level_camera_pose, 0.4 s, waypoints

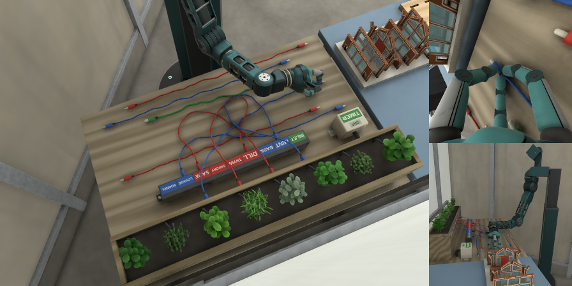R 328 1040 640, 68 70 23, -66 72 -22, 11, tips 0 -15 152, 11 6 152, -11 7 152. Base. Camera 1057, -4 93 37, 100 4 0
R582760410568570523434572478011t500500500i500500500m500500500 B500500500

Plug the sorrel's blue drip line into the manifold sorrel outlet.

R582760410568570523434572478000i485492493m515492493
